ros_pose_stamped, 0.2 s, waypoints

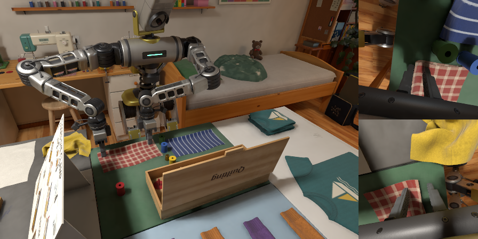R 317 -309 14, 6 0 -100, -100 0 -6, 37. L 314 -103 14, 7 -1 -100, 100 1 6, 20. Base. Camera 1121 -311 648, -77 34 -53, 39 92 3
right_pose: {position: {x: 0.3167, y: -0.3089, z: 0.0138}, orientation: {x: -0.708, y: 0.705, z: -0.022, w: 0.021}}
right_gripper: {position: 0.0374}
left_pose: {position: {x: 0.3141, y: -0.1034, z: 0.0139}, orientation: {x: 0.704, y: 0.710, z: 0.021, w: 0.025}}
left_gripper: {position: 0.0201}
base: {forward: 0.0000, left: 0.0000, turn_left: 0.000}

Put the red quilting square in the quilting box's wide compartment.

right_pose: {position: {x: 0.3220, y: -0.3083, z: 0.0128}, orientation: {x: -0.708, y: 0.705, z: -0.026, w: 0.023}}
right_gripper: {position: 0.0003}
left_pose: {position: {x: 0.3192, y: -0.1037, z: 0.0139}, orientation: {x: 0.704, y: 0.710, z: 0.021, w: 0.025}}
left_gripper: {position: 0.0001}
